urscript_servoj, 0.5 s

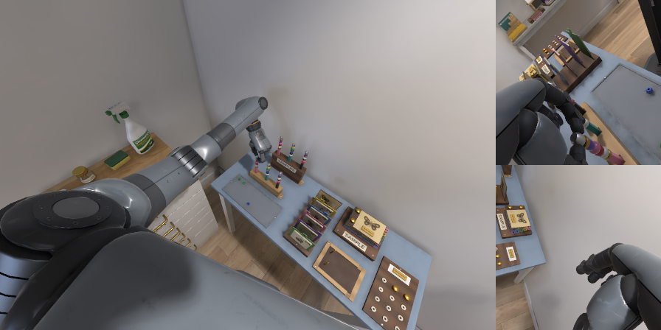R joints 62 138 -79 68 -43 86 112, 253 -681 1362, -26 -12 -96, 93 24 -28, 96, tips 17 -13 122, 29 106 123, 6 107 125, -18 107 121. L joints 46 21 -20 55 70 -101 -100, 596 168 957, 1 0 -100, 51 86 1, 3, tips 16 -32 107, 25 -58 109, 6 -45 64, -14 -43 57. Torso joints 812. Base. Head 22 53. Camera 119 27 1559, 56 22 -80, 37 -93 0
servoj([1.0766, 2.4110, -1.3773, 1.1838, -0.7496, 1.5056, 1.9562]) # right
rq_move(0) # right
set_thumb([0.017, -0.013, 0.122]) # right
set_index([0.029, 0.106, 0.123]) # right
set_middle([0.006, 0.107, 0.125]) # right
set_ring([-0.018, 0.107, 0.121]) # right
servoj([0.8048, 0.3655, -0.3574, 0.9579, 1.2267, -1.7588, -1.7390]) # left
rq_move(247) # left
set_thumb([0.016, -0.032, 0.107]) # left
set_index([0.025, -0.058, 0.109]) # left
set_middle([0.006, -0.045, 0.064]) # left
set_ring([-0.014, -0.043, 0.057]) # left
set_torso([0.812])
set_base([0.000, 0.000, 0.0000])
set_head([0.3814, 0.9226])

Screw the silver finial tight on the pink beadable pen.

servoj([1.0767, 2.4060, -1.3818, 1.1795, -0.7487, 1.5033, 1.9536]) # right
set_index([0.029, 0.106, 0.124]) # right
servoj([0.3785, 0.3281, -0.1823, 1.5448, 0.8406, -1.3661, -0.7720]) # left
rq_move(227) # left
set_thumb([0.017, -0.028, 0.107]) # left
set_index([0.026, -0.065, 0.109]) # left
set_middle([0.006, -0.045, 0.071]) # left
set_ring([-0.013, -0.041, 0.063]) # left
set_torso([0.813])
set_base([0.000, 0.000, -0.0001])
set_head([0.3801, 0.9225])
